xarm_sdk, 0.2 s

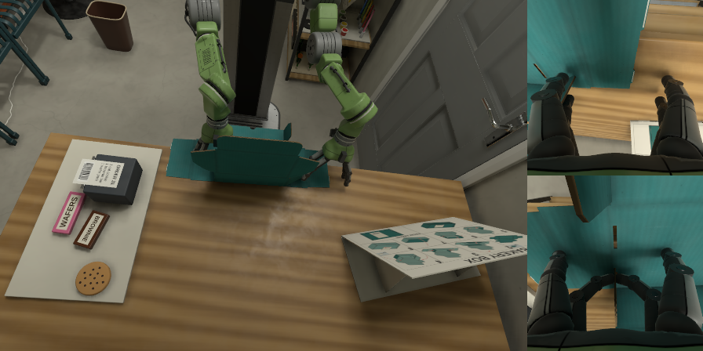R 576 -81 839, 22 1 -98, -3 100 1, 126, tips 19 -78 146, 18 74 148, -18 6 139, -18 -7 139. L 611 278 854, 36 -7 -93, -1 100 -8, 126, tips 18 74 147, 18 -74 146, -18 -74 147, -18 74 147. Base. Camera 1019 -14 1637, -44 10 -89, -5 99 13
right.set_servo_cartesian([576.0, -80.8, 839.1, 179.5, 12.5, -178.6])
right.set_gripper_position(850)
right.move_thumb(19.2, -77.9, 146.3)
right.move_index(18.4, 73.7, 147.6)
right.move_middle(-18.4, 6.3, 138.8)
right.move_ring(-18.4, -7.3, 138.9)
left.set_servo_cartesian([611.1, 278.4, 853.6, -175.1, 20.7, -177.8])
left.set_gripper_position(850)
left.move_thumb(18.1, 74.4, 146.8)
left.move_index(18.4, -73.9, 146.4)
left.move_middle(-18.4, -74.0, 147.0)
left.move_ring(-18.4, 73.7, 146.7)
base.move(0.0, 0.0, 0.0)

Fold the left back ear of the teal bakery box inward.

right.set_servo_cartesian([573.6, -81.7, 830.9, 179.9, 12.1, -178.6])
right.set_gripper_position(813)
right.move_thumb(19.6, -74.6, 147.8)
right.move_index(18.4, 64.3, 150.9)
right.move_middle(-18.4, -5.2, 133.2)
right.move_ring(-18.4, 4.6, 133.1)
left.set_servo_cartesian([583.1, 259.5, 854.9, -177.2, 17.9, -178.5])
left.move_thumb(18.1, 74.4, 146.9)
left.move_index(18.4, -74.0, 146.3)
left.move_middle(-18.4, -73.4, 147.1)
left.move_ring(-18.4, 73.3, 146.7)
base.move(0.2, 0.0, 0.0)
